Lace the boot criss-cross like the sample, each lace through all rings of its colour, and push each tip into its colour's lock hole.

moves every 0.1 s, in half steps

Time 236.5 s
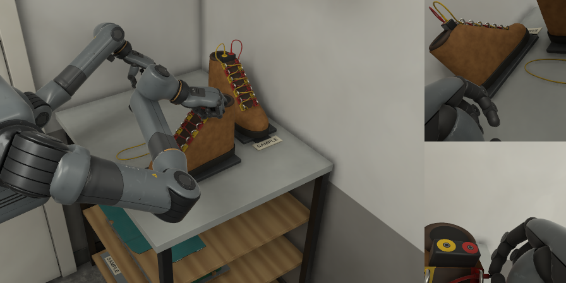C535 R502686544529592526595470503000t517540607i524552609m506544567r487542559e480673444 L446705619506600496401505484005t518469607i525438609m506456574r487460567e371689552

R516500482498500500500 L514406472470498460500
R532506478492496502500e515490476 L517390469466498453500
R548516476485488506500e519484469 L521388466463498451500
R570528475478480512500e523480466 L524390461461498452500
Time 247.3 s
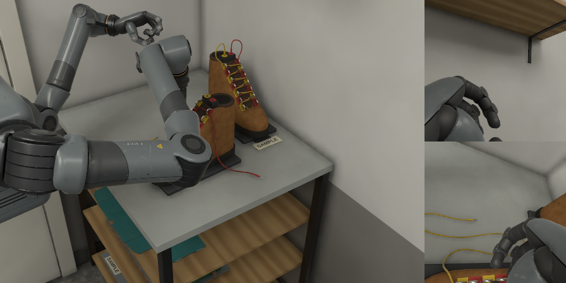C535 R471689550501596473496527596007t517530607i525562609m506544575r487540567e485655452 L459652598572547449431559459003t518468608i525440609m506456575r487460567e377692544

R449578578517488504500e463530544
R454588573517492504500e460538537
R459596570519494504500e457542533
R463600567521496501500
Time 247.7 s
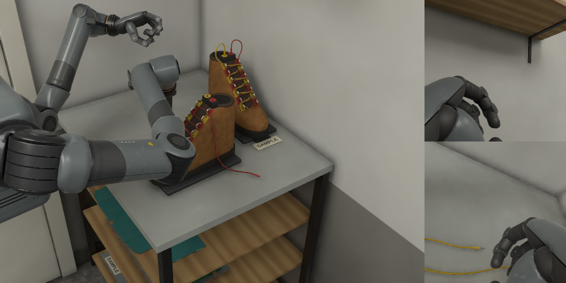C535 R460707567500599484487515598007t517530607i525562609m506544575r487540567e476662461 L459652598571548449431559459003t518468608i525440609m506456575r487459567e377692544

R463602560520498499500
R464600556518498500500
R472580544516500500500
R481556531512500499500
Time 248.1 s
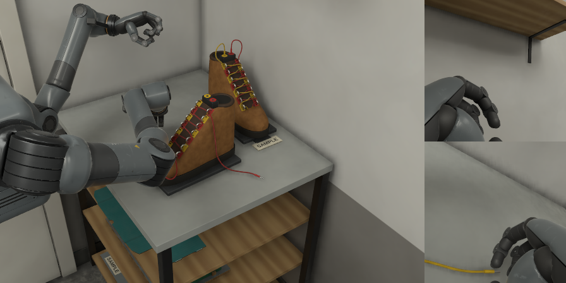C535 R453728579500600496485503599007t517530607i525562609m506544575r487540567e465669468 L459652598571548449431559459003t518468608i525440609m506456575r487459567e377692544

R492530516
R499512504504502499500
hold
hold
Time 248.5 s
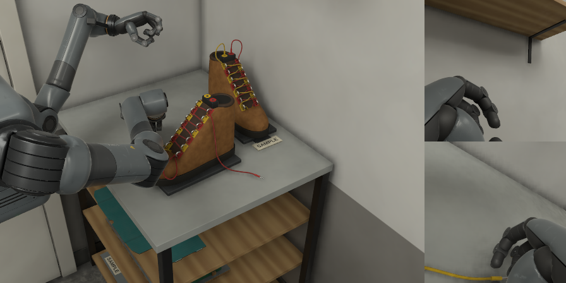C535 R451732582500600500486500599007t517530607i525562609m506544575r487540567e462671469 L459652598571547449431559459003t518468608i525440609m506456575r487460567e377692544

hold
hold
R502502501
R509510512500500502500
R513516521
